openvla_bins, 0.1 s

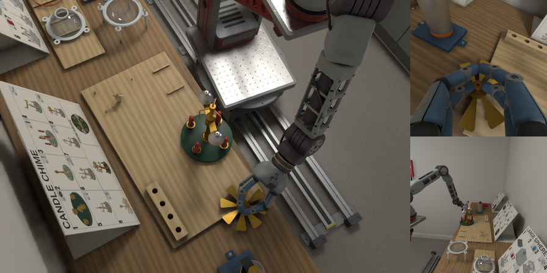R 110 192 1121, -58 76 31, -80 -60 -1, 0, tips 18 -6 146, 18 6 146, -18 12 146, -18 -15 147. Base. Camera 1143, 7 -39 -92

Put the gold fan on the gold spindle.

128 127 127 128 128 128 1 128 128 128 128 128 128 128 128 128 128 128 128 128 128 128
